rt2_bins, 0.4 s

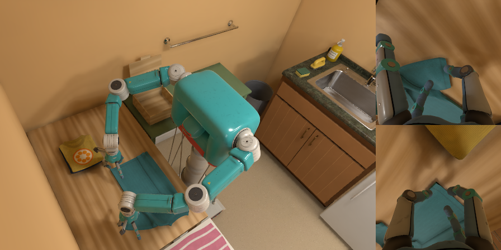R 484 -164 59, 0 1 -100, -100 2 0, 36, tips 0 -25 123, 32 0 123, 0 25 123, -97 0 107. L 566 151 58, 0 1 -100, 100 0 0, 33, tips 0 23 123, 96 0 109, 0 -23 123, -94 0 110. Base. Camera 783 604 1374, -47 -46 -76, -80 59 14

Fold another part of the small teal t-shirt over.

0 127 129 118 128 128 128 183 128 128 128 128 128 128 128 128 128 128 128 128 127 128 118 128 128 128 186 128 128 128 128 128 128 128 128 128 128 128 128 128 128 128
